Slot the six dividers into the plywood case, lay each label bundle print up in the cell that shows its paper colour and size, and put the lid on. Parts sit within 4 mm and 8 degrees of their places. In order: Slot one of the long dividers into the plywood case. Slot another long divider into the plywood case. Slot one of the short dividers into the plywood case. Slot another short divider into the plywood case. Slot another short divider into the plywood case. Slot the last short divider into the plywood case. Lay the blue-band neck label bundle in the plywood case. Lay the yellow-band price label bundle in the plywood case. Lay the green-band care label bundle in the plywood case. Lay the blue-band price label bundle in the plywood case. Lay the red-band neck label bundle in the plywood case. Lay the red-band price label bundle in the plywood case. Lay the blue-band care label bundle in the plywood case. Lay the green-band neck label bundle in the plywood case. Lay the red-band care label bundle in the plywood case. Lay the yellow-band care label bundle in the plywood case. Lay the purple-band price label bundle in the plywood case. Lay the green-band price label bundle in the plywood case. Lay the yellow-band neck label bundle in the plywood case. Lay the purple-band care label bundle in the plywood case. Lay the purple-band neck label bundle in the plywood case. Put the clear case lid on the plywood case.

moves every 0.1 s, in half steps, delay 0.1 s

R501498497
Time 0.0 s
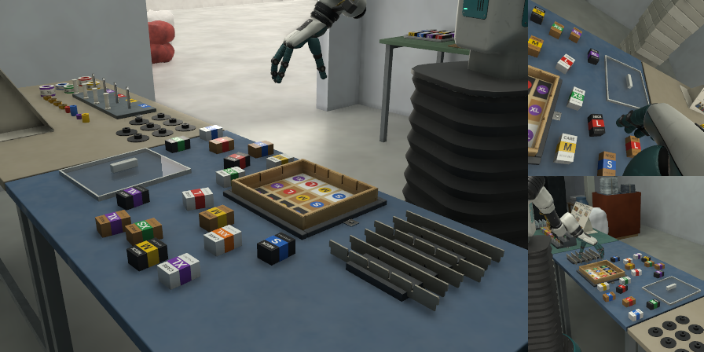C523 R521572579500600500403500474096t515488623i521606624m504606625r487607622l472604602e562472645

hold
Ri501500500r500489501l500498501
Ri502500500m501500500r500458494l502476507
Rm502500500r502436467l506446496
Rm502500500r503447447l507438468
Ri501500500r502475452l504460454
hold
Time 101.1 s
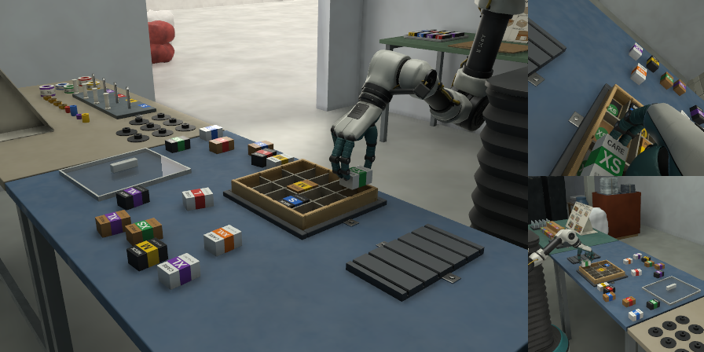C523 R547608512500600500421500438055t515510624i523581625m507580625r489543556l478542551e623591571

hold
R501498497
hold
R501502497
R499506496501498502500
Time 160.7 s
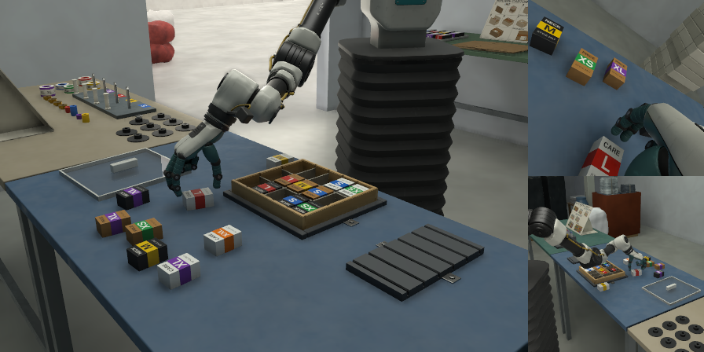C523 R462618514500600500407500463070t515504625i523589626m507590625r490540566l479539559e518567598

hold
hold
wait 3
R501494504
hold
hold
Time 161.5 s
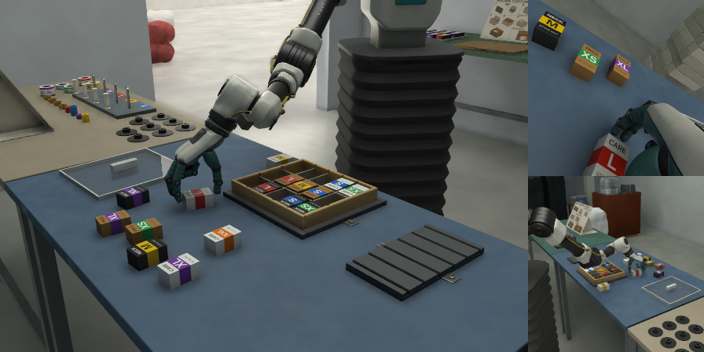C523 R462620514500600500407500463070t515504625i523589626m507590625r490540566l479539559e519567598

hold
Rt500504500i500496500m500495500
hold
Rt500504500i500496500m500495500
Rt500504500i500496500m500495500
Rt500504500i500496500m500495500
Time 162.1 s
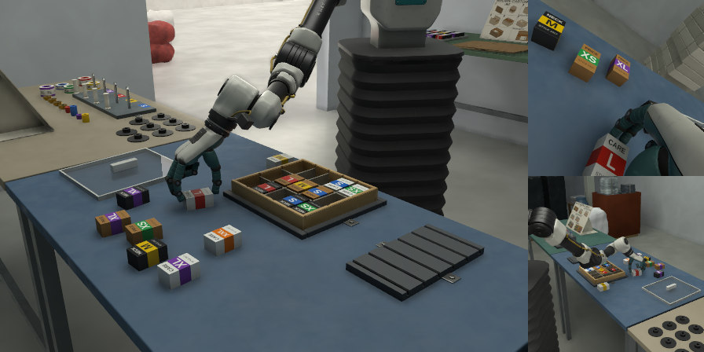C523 R462620515500600500407500463061t516508625i523585626m507584626r490540566l479539559e519567598

Ri500496500m500495500
Rt499499500i500495500m500500499
hold
Rt500503500i500499500m500498500
Rt501511500i500498500m500495500r500500498l500500498
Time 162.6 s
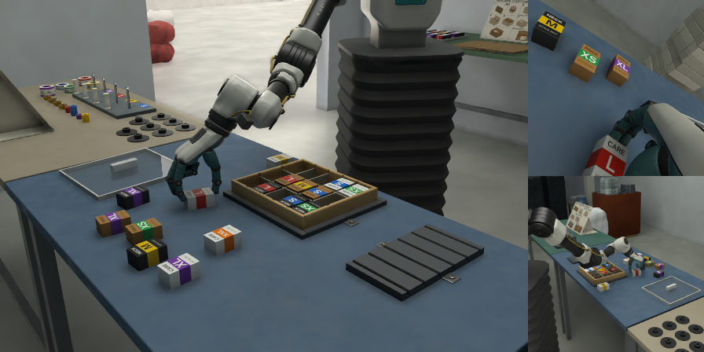C523 R462620515500600500407500463058t515508625i524580626m507582625r490540566l479539559e519567598

Rt501517498i500496499m500492499r500500497l501500497
Ri500495499
R503476503t501515498i499493499m499491498r500500497l501501497
R505440502i499492500r500500497
R523420510500496500500l500500498
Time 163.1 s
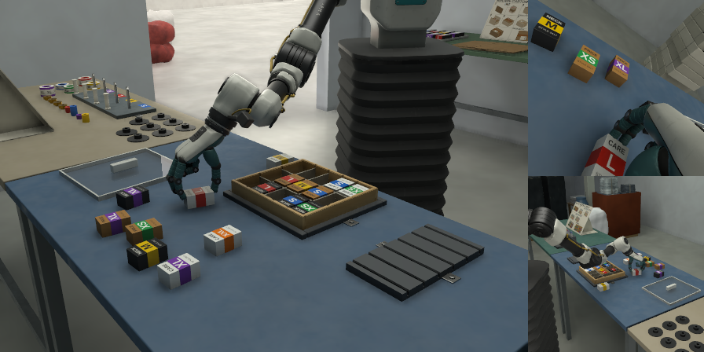C523 R462616515500600500407500463055t516511624i523581625m506581625r490540562l479540555e518567599

R557428525500492500500r500500497l500500498
R589454537502488499500
R608476542500486500500i500493499r500501497l500501498
R615490544500484500500
R618498547502484499500
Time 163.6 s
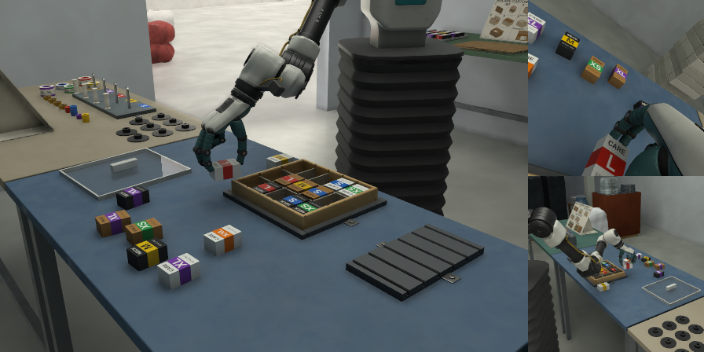C523 R482606522499600499411499454055t516510624i523581625m506580625r490541558l479541553e520577611

R618498545502484499500r500501498l500501498
R618500545502486499500
R618500545501486497500
R618500545501484497500r499502499
R610502542502484499500
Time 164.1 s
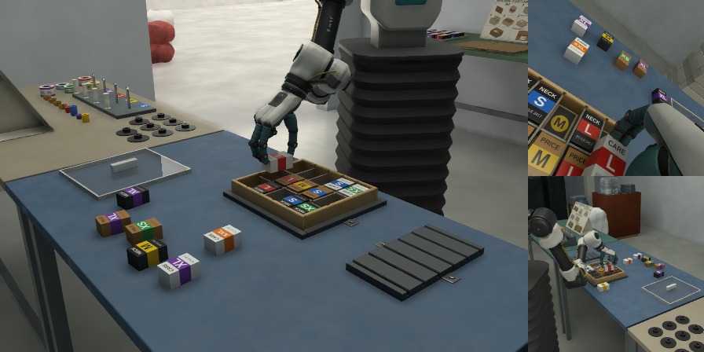C523 R508606532500600500417500444055t516510624i524581625m506580625r490542556l478542551e534586620

R596510538500488500500
R571510529500492500500
R538506515
hold
hold
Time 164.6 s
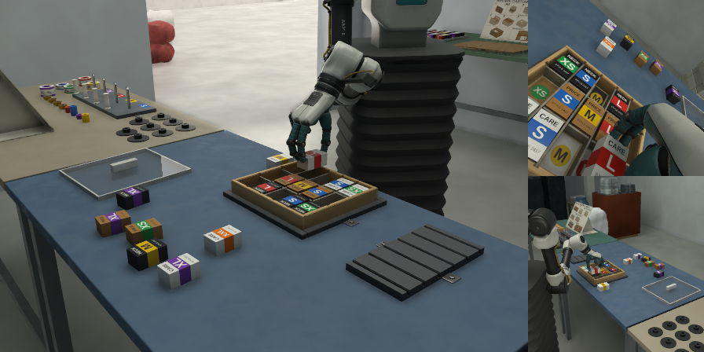C523 R525608539500600500422500438055t516510624i524581625m506580625r490543556l478542551e553591627

hold
hold
R504498499
hold
R504498499
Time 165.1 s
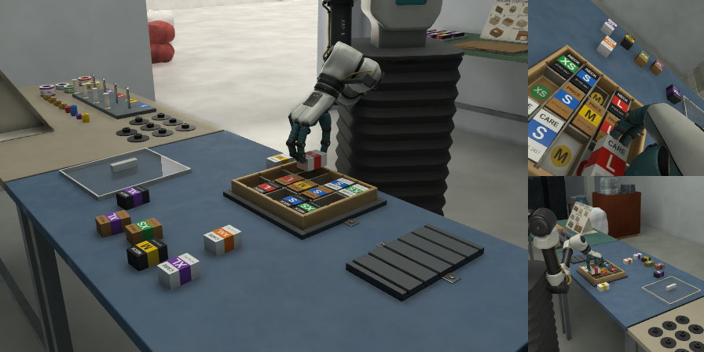C523 R525608538500600500422500438055t516510624i524581625m506580625r490543556l478542551e553591627

hold
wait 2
R503500501
R502504499499498503500
R502516499
R501528502
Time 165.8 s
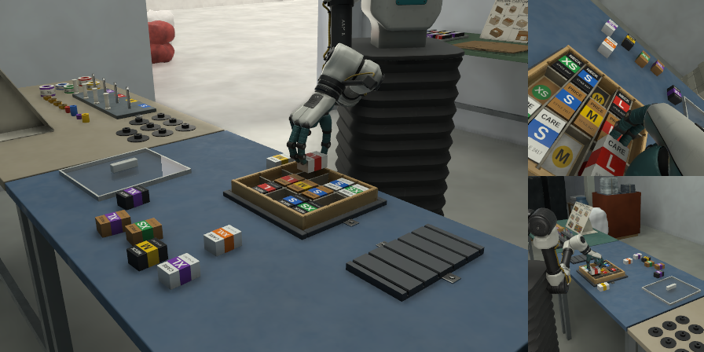C523 R525610538499600500422499437055t516510624i524581625m506580625r490543556l478542551e553591628

R501530502
R501522502
R503512501
hold
hold
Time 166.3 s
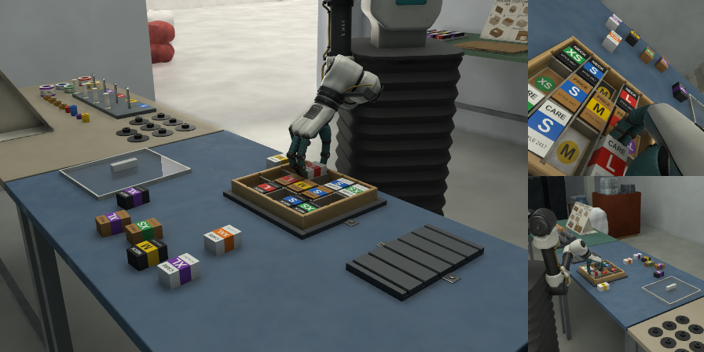C523 R525615538499600500422499437055t516510624i524581625m506580625r490543556l478542551e553591630

hold
R503494501t500508500i500497500m500496499
R503492501t499500500i500499500m500499500
R502490499t500498500i500502500m500502500
R499486503t500496500i500504500m500504500
R489472521t500494500i500509500m500509500r500499502l500499501
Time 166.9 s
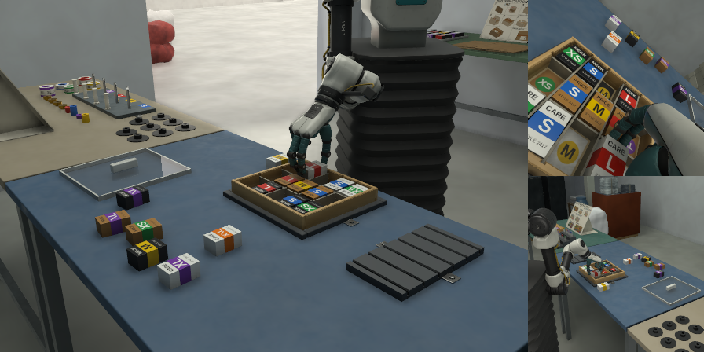C523 R525614538499600500422499437059t515508624i524582625m506582625r490543556l478542551e553591629

R476462543500502500500r501496503l501497503
R462468568t500498500i500505500m500505500r500499505l501498505
R451482585501502497500i500501500r500499504
R446494595502504499500r500500507l500500503
R446498593502504499500r500499505l500501503
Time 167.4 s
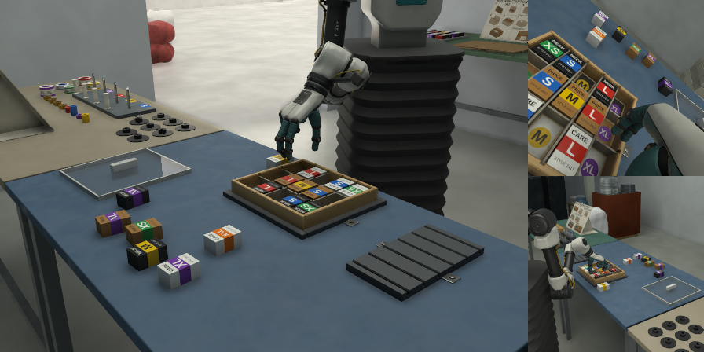C523 R517608552500600499421499438071t515504624i524590626m506590625r490541561l479539555e538591644

R454504582r500500504l500500503
R464508563
R482508537r500500501
Rl500500501
hold
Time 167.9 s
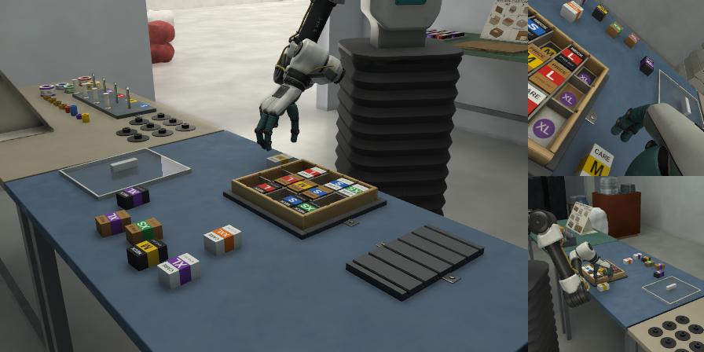C523 R508610568500600500420500440071t515504624i524590626m506590625r490540566l478539559e519584660

R503498497
hold
R502510499
R501532497500502500500
R501546497
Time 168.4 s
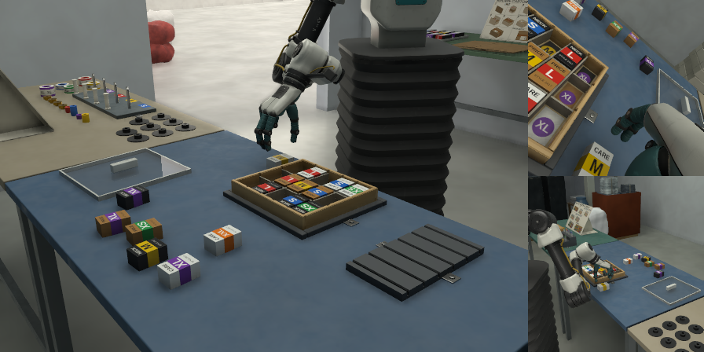C523 R508612568500600500420500440071t515504624i524590626m506590625r490540566l478539559e521585661

R504548499
R504534499
R502516499
hold
hold
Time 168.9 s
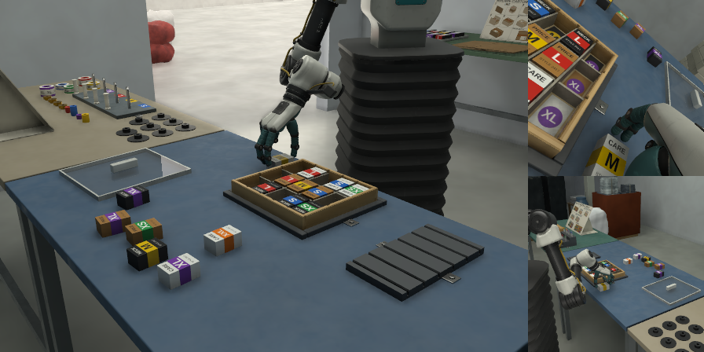C523 R508620568500600500420500440071t515504624i524590626m506590625r490540566l478539559e524586662

hold
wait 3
R503498497
hold
hold
hold
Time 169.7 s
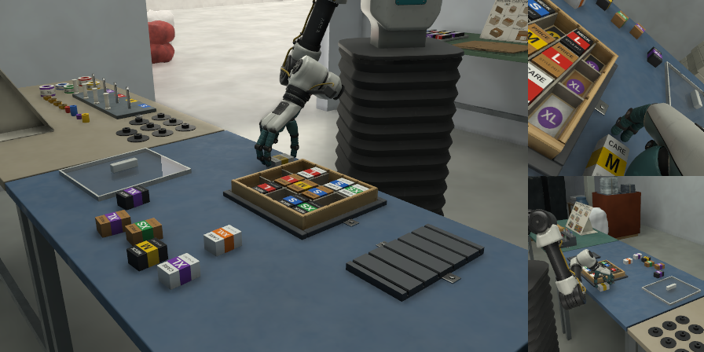C523 R508620568500600500420500440071t515504624i524590626m506590625r490540566l478539559e524586662

Rt500506500i500496500m500495500
hold
Ri500496500m500495500
Rt500505500i500496500m500495500
Rt500505500i500496500m500495500
Ri500495500m500495500
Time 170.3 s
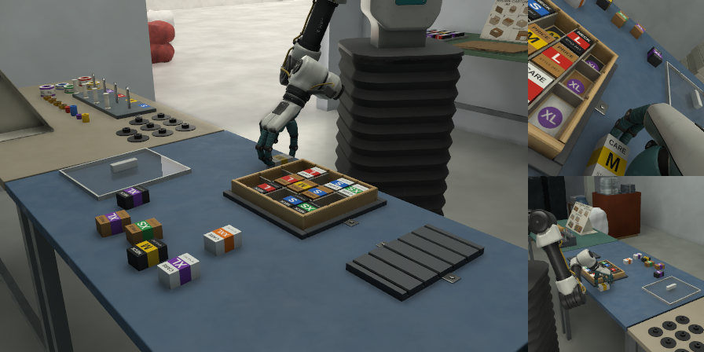C523 R508620568500600500420500440058t515511624i524583626m506583625r490540566l478539559e525586662

Rt500499500i500495500m501500500
Rt500503500i500499500m500499500
Rt500510499i500498499m500496499r500500498l501500499
Rt501517499i499496500m500493499r500500497l501500497
R502492499i499494500
R502466499t501516499i499492500m500491499r500500497
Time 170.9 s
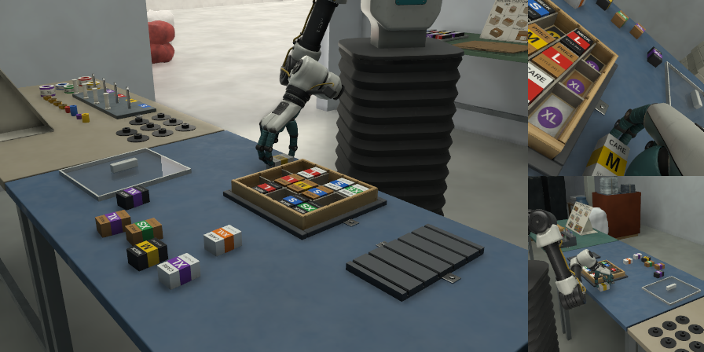C523 R508620568500600500420500440055t516512624i523583626m507583625r490540564l479539557e524586662

R504440494t500514498r500500497l501501498
R518428474l501501498
R534436449t500515498i500492499r500500497l500501498
R549456428500498500500
R557478414r500500497l500500498
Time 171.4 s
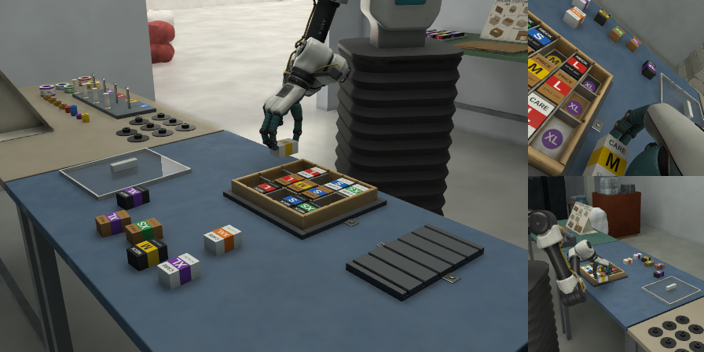C523 R513607559500600500420500440055t515512624i524582625m507582626r490540560l479541554e532590648

R560494411
R560498411500498500500r500501498l500501498
R558498411
R556500417500498500500
R551504425t501516498r499501499l500501499
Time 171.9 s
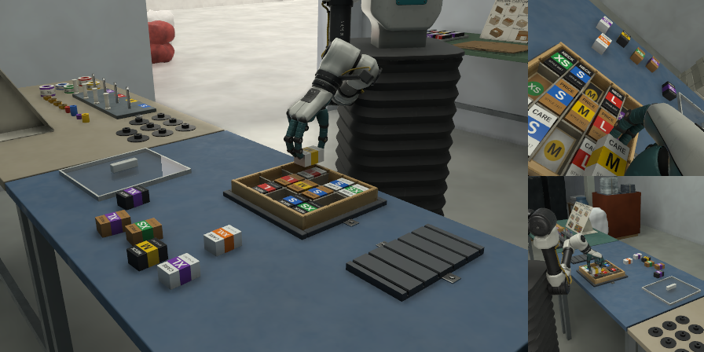C523 R526606539500600500421500439055t515512624i524582625m507582626r490541557l478541552e551591629

R542510441
R526506467
R511502489r500502499
hold
hold
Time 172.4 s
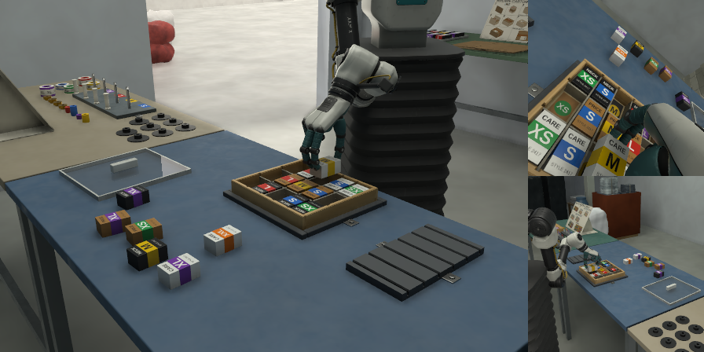C523 R532608529500600501421500439055t515512624i524582625m507582626r490542556l478542551e560588618

hold
hold
hold
R501496504
hold
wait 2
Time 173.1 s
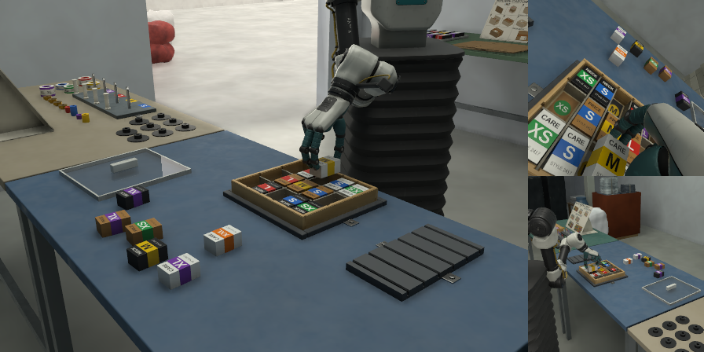C523 R532608529500600500421500439055t515512624i524582625m507582626r490543556l478542551e560588619

R503498503501500502500
R505502502501500504500
R505514502
R503526503
R501528502
R501522502
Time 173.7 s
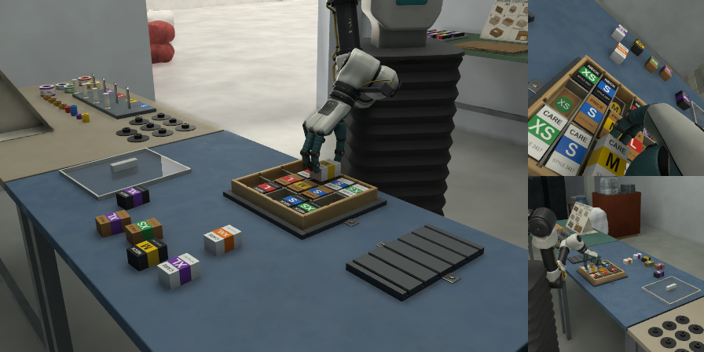C523 R533612530499600501421500439055t515512624i524582625m507582626r490543556l478542551e561589620

R503510501
hold
R503496501t502516499
hold
hold
